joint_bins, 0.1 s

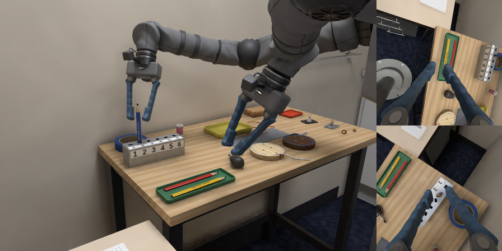R joints 67 34 -47 60 -137 110 -94, 692 -266 147, 11 41 -90, 97 -25 1, 33. L joints 101 11 -108 122 -144 93 -55, 440 -41 144, 44 -7 -89, 52 -79 32, 19. Camera 553 630 428, -1 -94 -33, -100 1 0

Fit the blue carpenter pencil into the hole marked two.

129 129 128 129 128 129 128 69 128 128 128 128 128 128 128 38
